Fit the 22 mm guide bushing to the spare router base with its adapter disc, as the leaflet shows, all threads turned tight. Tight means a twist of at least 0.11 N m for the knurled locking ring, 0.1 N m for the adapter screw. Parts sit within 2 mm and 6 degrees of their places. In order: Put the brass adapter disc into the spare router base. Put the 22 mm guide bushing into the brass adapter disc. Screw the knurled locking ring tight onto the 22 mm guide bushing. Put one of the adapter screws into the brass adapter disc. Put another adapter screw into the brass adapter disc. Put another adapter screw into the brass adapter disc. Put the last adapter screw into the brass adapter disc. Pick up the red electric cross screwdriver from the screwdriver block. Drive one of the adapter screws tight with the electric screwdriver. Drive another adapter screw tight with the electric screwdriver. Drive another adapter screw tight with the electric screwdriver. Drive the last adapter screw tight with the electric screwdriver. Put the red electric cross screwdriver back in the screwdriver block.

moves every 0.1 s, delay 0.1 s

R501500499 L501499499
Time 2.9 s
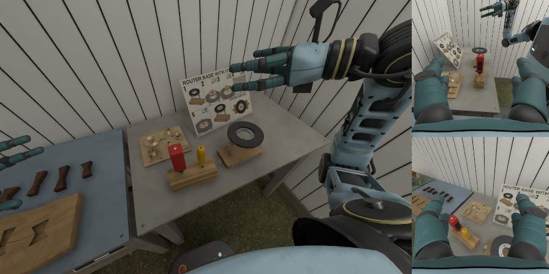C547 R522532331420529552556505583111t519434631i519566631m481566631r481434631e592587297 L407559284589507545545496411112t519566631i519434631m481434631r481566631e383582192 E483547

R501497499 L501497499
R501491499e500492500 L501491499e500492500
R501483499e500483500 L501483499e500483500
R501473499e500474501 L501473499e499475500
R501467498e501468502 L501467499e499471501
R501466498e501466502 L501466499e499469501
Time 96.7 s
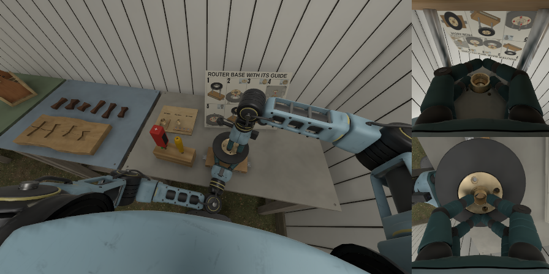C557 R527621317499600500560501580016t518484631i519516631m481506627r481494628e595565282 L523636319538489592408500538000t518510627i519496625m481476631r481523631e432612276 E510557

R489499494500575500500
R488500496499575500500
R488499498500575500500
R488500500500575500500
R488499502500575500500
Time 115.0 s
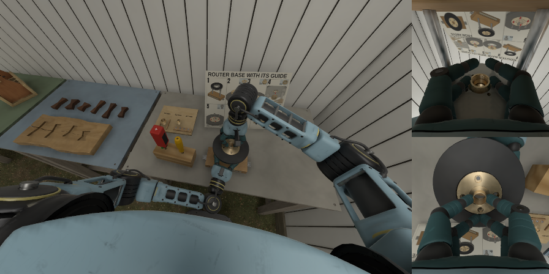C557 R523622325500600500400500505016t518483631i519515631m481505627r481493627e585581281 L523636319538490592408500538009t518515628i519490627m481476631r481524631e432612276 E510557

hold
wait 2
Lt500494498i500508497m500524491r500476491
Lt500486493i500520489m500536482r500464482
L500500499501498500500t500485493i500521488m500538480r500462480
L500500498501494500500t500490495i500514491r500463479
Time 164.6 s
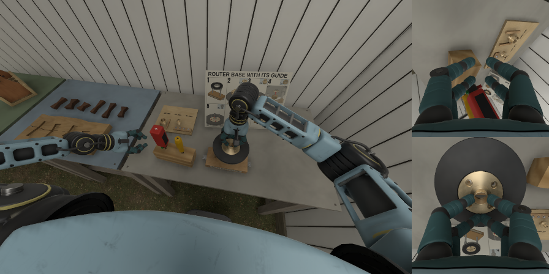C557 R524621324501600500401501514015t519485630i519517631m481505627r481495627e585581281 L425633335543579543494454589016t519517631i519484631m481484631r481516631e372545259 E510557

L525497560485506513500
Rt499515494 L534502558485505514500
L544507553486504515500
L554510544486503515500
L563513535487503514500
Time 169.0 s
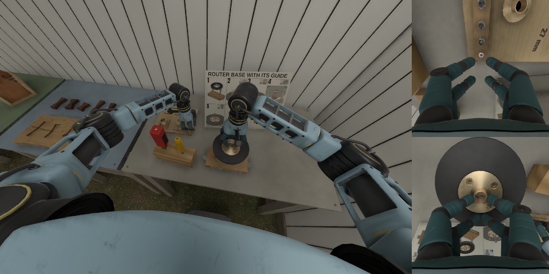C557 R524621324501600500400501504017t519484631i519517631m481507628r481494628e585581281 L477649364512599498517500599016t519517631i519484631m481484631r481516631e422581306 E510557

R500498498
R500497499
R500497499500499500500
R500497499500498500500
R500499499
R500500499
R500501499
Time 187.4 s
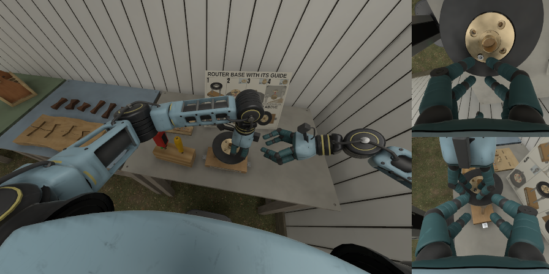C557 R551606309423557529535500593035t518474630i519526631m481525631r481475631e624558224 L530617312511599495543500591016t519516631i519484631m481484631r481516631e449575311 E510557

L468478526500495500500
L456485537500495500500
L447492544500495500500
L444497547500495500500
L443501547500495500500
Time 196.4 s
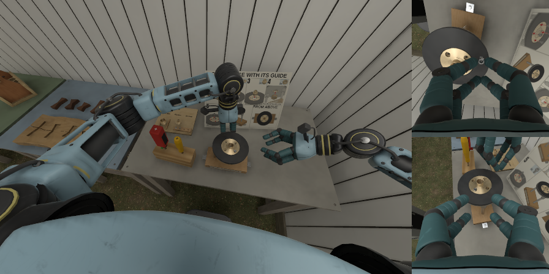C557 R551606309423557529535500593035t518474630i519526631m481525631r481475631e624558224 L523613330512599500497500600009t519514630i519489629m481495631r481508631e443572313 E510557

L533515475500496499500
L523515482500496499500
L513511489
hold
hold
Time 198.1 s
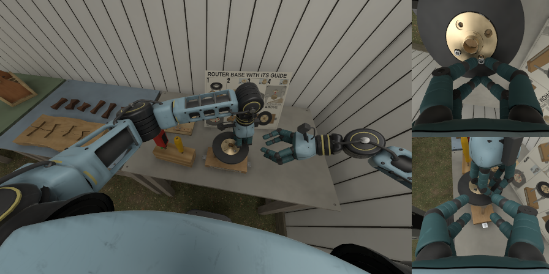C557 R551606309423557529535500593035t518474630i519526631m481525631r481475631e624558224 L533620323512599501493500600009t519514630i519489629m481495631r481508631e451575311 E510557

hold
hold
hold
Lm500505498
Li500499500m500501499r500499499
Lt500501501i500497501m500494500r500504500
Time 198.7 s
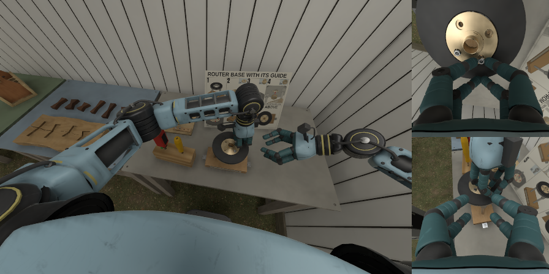C557 R551606309423557529535500593035t518474630i519526631m481525631r481475631e624558224 L533621323512599501492500600009t519514630i519488629m481495631r481508631e451575311 E510557

Lt500502501i500496501m500490500r500508500
Li500496501m500490500
Li500497501
Lt500501500
hold
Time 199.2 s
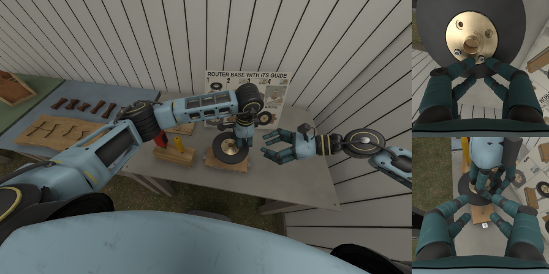C557 R551606309423557529535500593035t518474630i519526631m481525631r481475631e624558224 L533621323512599501492500600016t519516631i519484631m481484631r481516631e451575311 E510557

L498499499
hold
L498498499
L499495499
L498490500
L494482502500502501500
L488475506500503502500
L473475514500504503500
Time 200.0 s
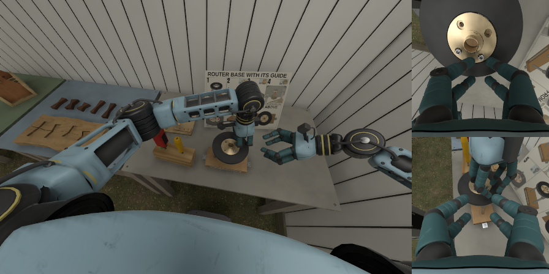C557 R551606309423557529535500593035t518474630i519526631m481525631r481475631e624558224 L532617324511599501493500600016t519516631i519484631m481484631r481516631e451573312 E510557

L459481522500504504500
L446489529500504504500
L440494532500504504500
L438498533500504505500
L437501533501504505500
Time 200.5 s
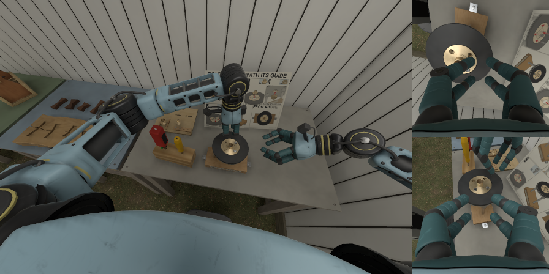C557 R551606309423557529535500594035t518474630i519526631m481525631r481475631e624558224 L516611334507600500498500600016t519516631i519484631m481484631r481516631e437570314 E510557

L438506533501504505500
L438511533501504505500
L440518532500504504500
L442525532500504504500
L444532530500504504500
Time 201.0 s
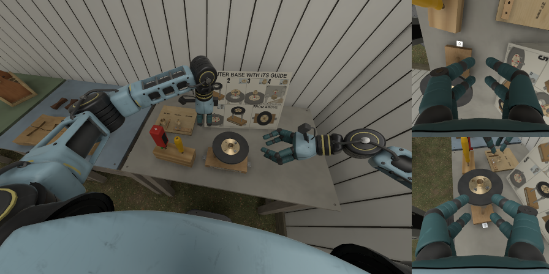C557 R552606309423557529535500593035t518474630i519526631m481525631r481475631e624558224 L492615347501600501504499600016t519516631i519484631m481484631r481516631e422569312 E510557

L446536529501504505500
L447539528501504505500
L448540527501504505500
L449542527501504504500
L451543526501504504500
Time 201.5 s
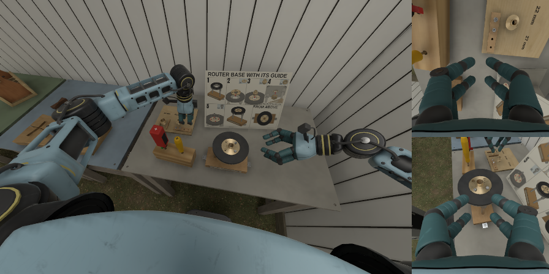C557 R552606309423557529535500593035t518474630i519526631m481525631r481475631e624558224 L472630359495600501509500600016t519516631i519484631m481484631r481516631e415572308 E510557

L458543522501504504500
L466540518501504504500
L477535512501504505500
L486528507501504504500
L493518503501503503500
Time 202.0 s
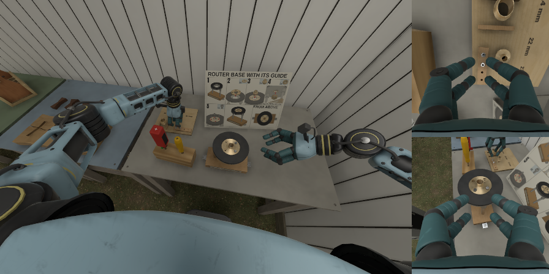C557 R552606309423557529536500593035t518474630i519526631m481525631r481475631e624558224 L457646367490599501515500599016t519516631i519484631m481484631r481516631e416575307 E510557

hold
hold
hold
L500500499
hold
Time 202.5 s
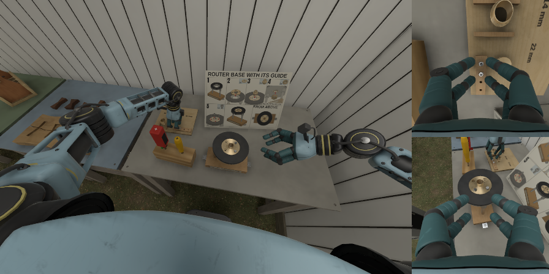C557 R552606309423557529535500593035t518474630i519526631m481525631r481475631e624558224 L456649368488599502517500599016t519516631i519484631m481484631r481516631e417576307 E510557

L500501499
L500505499
L501511499
L501514500
L501515500
L500512500
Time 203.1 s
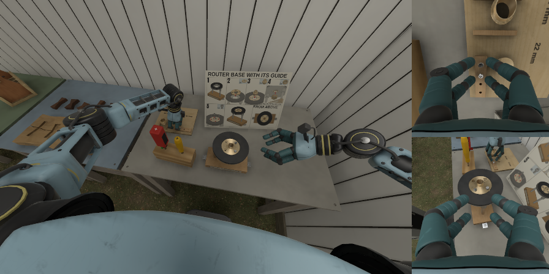C557 R552606309423557529535500593035t518474630i519526631m481525631r481475631e624558224 L456653368488599502517500599016t519516631i519484631m481484631r481516631e419578307 E510557

L500510499
hold
hold
L499501499
hold
hold
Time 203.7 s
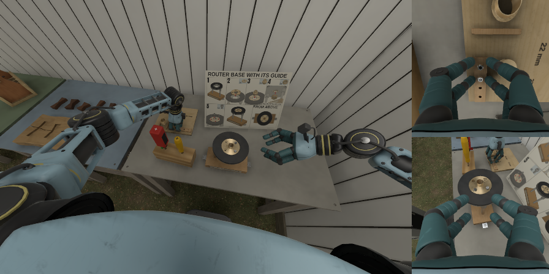C557 R552606309423557529535500593035t518474630i519526631m481525631r481475631e624558224 L457656368488599502517500599016t519516631i519484631m481484631r481516631e420579307 E510557

Lt500496500i500504500m500499500r500501500
hold
Lt500496500i500505500
Lt500496500i500505500
Lt500496500i500504500r500501500
Lt500496500i500502500
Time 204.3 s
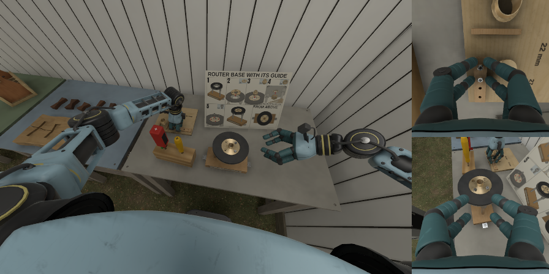C557 R552606309423557529535500593035t518474630i519526631m481525631r481475631e624558224 L457656368488599502517500599006t519511631i519489631m481483631r481517631e420579307 E510557

Lt500498499i500504498m500503499r500497499
Lt500497498i500505498m500505499r500495499
hold
Li500505498
Lm500503499
hold
L499500499
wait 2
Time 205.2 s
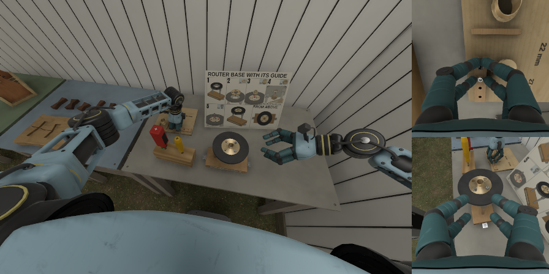C557 R552606309423557529535500593035t518474630i519526631m481525631r481475631e624558224 L457656368488599502517500599000t519508630i519493629m481487630r481514630e420579307 E510557

L499499499
hold
Lt500499500
hold
hold
Lm500501500r500498500
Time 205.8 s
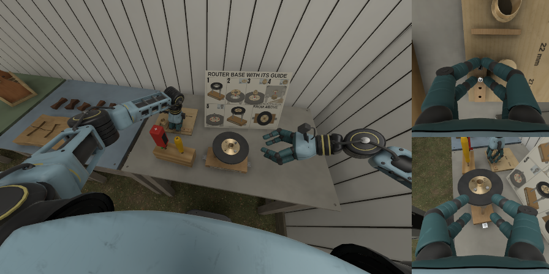C557 R552606309423557529535500593035t518474630i519526631m481525631r481475631e624558224 L457656368488599502517500599000t519508630i519493629m481487630r481513630e420578307 E510557

L499499499
Li500502500
L499498499t500499500
Lm500502500
L500497499
L500497499i500502499r500498499
Lt500498499
hold
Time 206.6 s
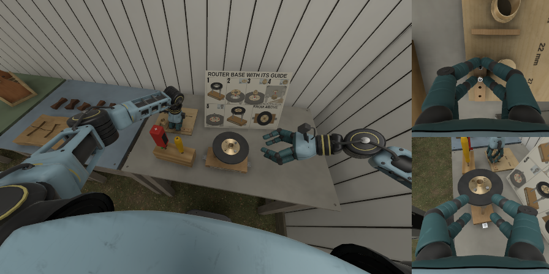C557 R552606309423557529535500593035t518474630i519526631m481525631r481475631e624558224 L457655368488599502517500599000t519508630i519494630m481488630r481512630e420578307 E510557

hold
Lt500498500m500502499
hold
Lt499500500i500501500r500499500
L500501500t500504500i500496500m500499500r500502500
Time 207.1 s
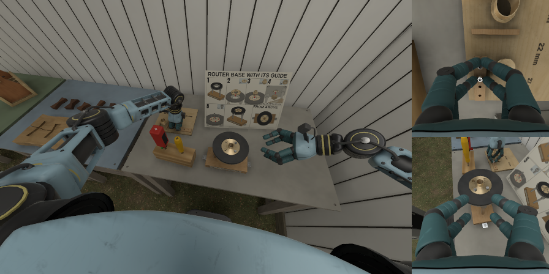C557 R552606309423557529535500593035t518474630i519526631m481525631r481475631e624558224 L457655368488599502517500599000t519507630i519494630m481488630r481512630e420578307 E510557

Lt500508501i500491501m500496501r500504501
Lt500508501i500490501m500496501r500504501
L499501499m500496501
Lt500503500
L499498499
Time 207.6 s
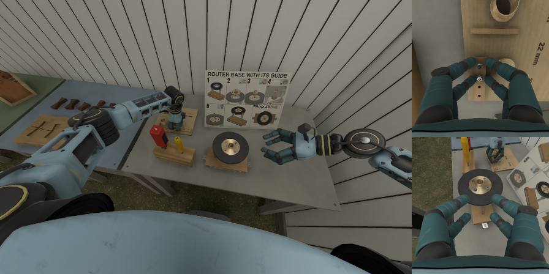C557 R552606309423557529535500593035t518474630i519526631m481525631r481475631e624558224 L457655368488599502517500599016t518516631i519484631m481484631r481516631e420578307 E510557

L499494499r500501500
L499488499
L499483499
L500483499
L500487499
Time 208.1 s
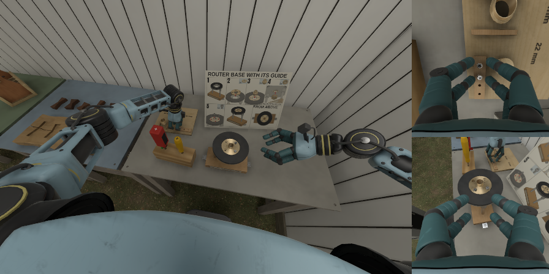C557 R552606309423557529535500594035t518474630i519526631m481525631r481475631e624558224 L457652368488599502517500599018t519517631i519483631m481483631r481517631e419577307 E510557

hold
hold
hold
hold
L499505499i500501500m500501500
L499510499
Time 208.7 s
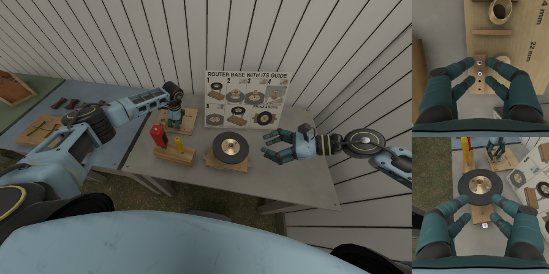C557 R552606309423557529535500593035t518474630i519526631m481525631r481475631e624558224 L457650368488599502517500599018t519517631i519483631m481483631r481517631e418576308 E510557

L499515498
L499515498
L500513499
L500510499
hold
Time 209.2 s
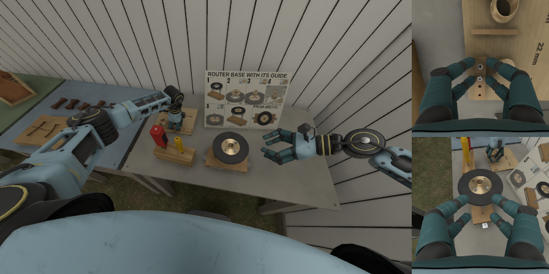C557 R552606309423557529535500593035t518474630i519526631m481525631r481475631e624558224 L457655368488599502517500599017t519517631i519484631m481484631r481517631e420578307 E510557

hold
hold
Lt500495500i500505500m500504500r500496500
hold
Lt500495500i500505500m500504500r500498500
Lt500495500i500505500m500505500r500501500
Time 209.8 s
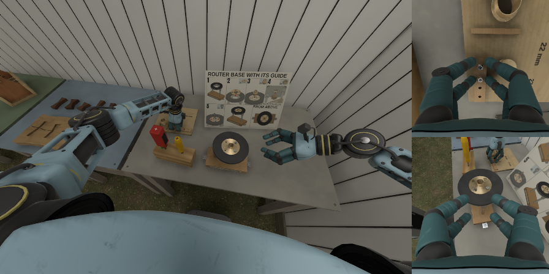C557 R552606309423557529535500593035t518474630i519526631m481525631r481475631e624558224 L457656368488599502517500599009t519513631i519488631m481485631r481515631e420579308 E510557

Lt500495500i500505500m500505500
Lt500495500i500505500m500506500
Lt500495500i500505500m500507499
Lm500507499
Lm500508499
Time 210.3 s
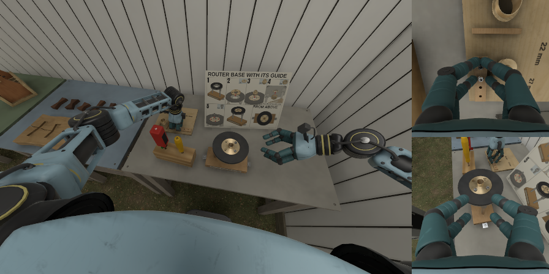C557 R552606309423557529535500593035t518474630i519526631m481525631r481475631e624558225 L457655368488599502517500599000t519506632i519493632m481487632r481517631e420579308 E510557

hold
Lm500507499
Lt500495498i500507497m500506497r500494498
Li500508497m500506497
L499501501
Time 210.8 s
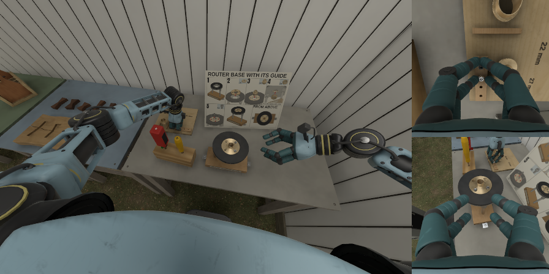C557 R552606309423557529535500593035t518474630i519526631m481525631r481475631e624558225 L457655368488599502517500599000t519506632i519493632m481491631r481514630e420579308 E510557

hold
Li500507497
Lt500496498i500506497
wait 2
L499500499t500497498
Li500506497
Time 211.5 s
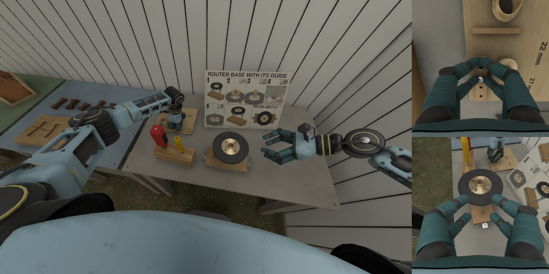C557 R552606309423557529535500593035t518474630i519526631m481525631r481475631e624558224 L457655368488599502517500599000t519506631i519493632m481490631r481513630e420578308 E510557

L499499500
Li500505497
hold
L499498499t500497499
Li500505498
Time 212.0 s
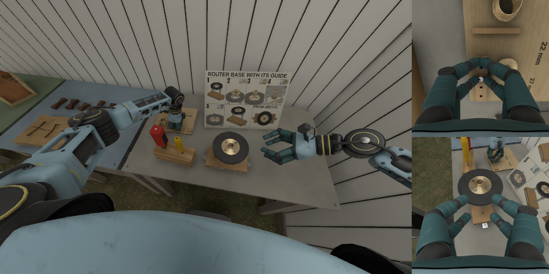C557 R552606309423557529535500593035t518474630i519526631m481525631r481475631e624558224 L457655368488599502517500599000t519506631i519493631m481491631r481514630e420578307 E510557

L499497499
hold
Lt500498498
Li500505498
hold
